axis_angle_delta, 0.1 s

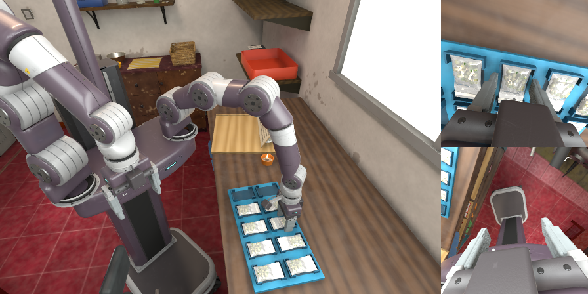R 262 -98 323, 0 0 -100, 0 -100 0, 94. L 475 294 29, 0 -1 -100, 81 -59 0, 58. Base. Camera 696 -228 785, -57 55 -61, 72 69 -4

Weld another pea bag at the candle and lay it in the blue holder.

right position: 0.0 0.0 0.0
left position: 0.0 0.0 1.8
